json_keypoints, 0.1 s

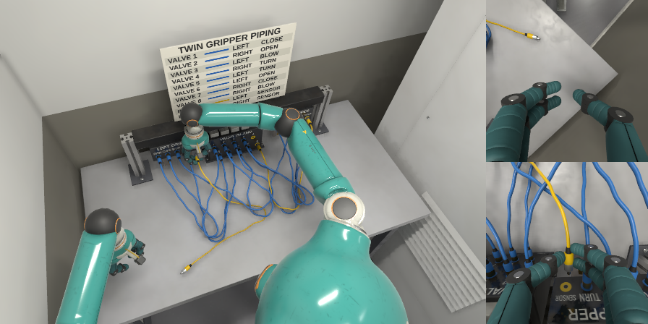R 601 -241 131, 3 -3 -100, 59 81 0, 6, tips 0 -10 145, 12 12 147, -12 14 147. L 504 176 202, 1 0 -100, 0 100 0, 15, tips 0 17 146, 12 -16 146, -12 -15 147. Base. Camera 86 278 1128, 31 -49 -82, -83 -56 2
{"right": {"points": [597.3, -238.0, 251.4, 593.6, -251.8, 131.5, 609.3, -230.4, 131.5], "thumb": [0.0, -10.2, 145.3], "index": [11.5, 12.3, 147.2], "middle": [-11.5, 14.4, 146.9]}, "left": {"points": [502.9, 175.0, 321.8, 503.7, 193.1, 201.9, 503.9, 157.9, 201.7], "thumb": [0.0, 16.7, 145.9], "index": [11.5, -16.0, 146.3], "middle": [-11.5, -15.3, 146.7]}, "base": [0.0, 0.0, 0.000]}

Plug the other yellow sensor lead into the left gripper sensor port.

{"right": {"points": [600.3, -258.1, 251.9, 604.1, -260.4, 131.5, 615.1, -243.8, 133.2], "thumb": [0.0, 5.1, 137.7], "index": [11.5, -0.9, 142.0], "middle": [-11.5, 1.2, 141.5]}, "left": {"points": [502.9, 174.9, 321.8, 503.7, 193.0, 201.9, 503.8, 157.8, 201.8], "thumb": [0.0, 17.5, 145.7], "index": [11.5, -16.7, 146.5], "middle": [-11.5, -15.2, 146.7]}, "base": [0.0, 0.1, 0.000]}
